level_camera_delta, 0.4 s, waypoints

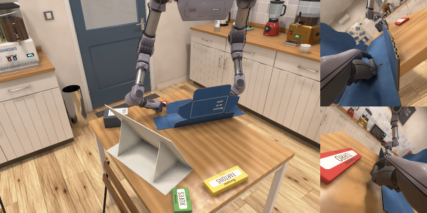R -36 806 1271, 33 94 8, 91 -34 24, 0, tips 32 78 95, 26 110 121, 5 41 64, -11 38 59, -27 36 55. L 332 824 1271, -28 95 -15, 82 32 47, 0, tips 33 -77 95, 27 -114 119, 5 -40 64, -11 -38 59, -27 -36 55. Base. Camera 810, -2 51 86, 100 4 0

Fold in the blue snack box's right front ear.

R499504494500500500500t500500500i500499501m500500500r500500499l500500500 L501507501501500496500t500499500i498522507m500501500r500500500l500500500
